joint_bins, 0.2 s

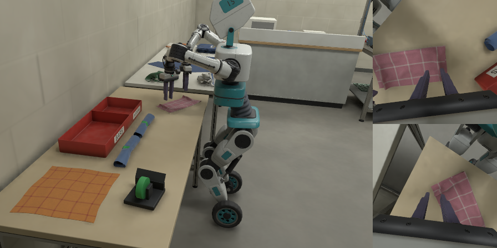R joints 117 38 -117 126 103 -70 58, 346 -140 74, 0 0 -100, -38 92 0, 34. L joints 113 24 -114 106 105 -70 42, 422 78 72, 2 -2 -100, 54 84 0, 34. Torso joints 295. Base. Camera 43 1951 770, 12 -90 -42, -99 -16 5

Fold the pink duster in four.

126 129 131 128 127 125 99 68 129 130 128 134 127 128 133 69 128 128 128 128
